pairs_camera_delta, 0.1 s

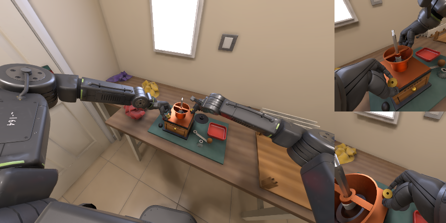R 147 -9 637, -40 51 76, 42 -64 64, 12, tips 12 21 104, 13 55 106, 5 36 62, -8 34 55, -18 33 50. L 5 23 604, 37 80 47, -53 60 -60, 13, tips 13 -20 105, 13 -56 105, 5 -36 62, -8 -34 55, -18 -32 50. Base. Camera 573, 0 -71 -70

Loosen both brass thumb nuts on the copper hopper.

R: position x=+1 y=+0 z=+0 rotation rx=-0.1 ry=-4.3 rz=-4.7 grip=-12 thumb thumb_x=+2 thumb_y=+17 thumb_z=-4 index index_x=+2 index_y=-15 index_z=-5 middle middle_x=+0 middle_y=+0 middle_z=-2 ring ring_x=+0 ring_y=+0 ring_z=-2 little little_x=+0 little_y=+0 little_z=-2 | L: position x=-1 y=+1 z=+1 rotation rx=-0.1 ry=-4.7 rz=-3.9 grip=-13 thumb thumb_x=+1 thumb_y=-15 thumb_z=-4 index index_x=+2 index_y=+13 index_z=-4 middle middle_x=+0 middle_y=+0 middle_z=-2 ring ring_x=+0 ring_y=+0 ring_z=-2 little little_x=+1 little_y=-1 little_z=-2 | base forward=+0 left=+0 turn_left=+0.0
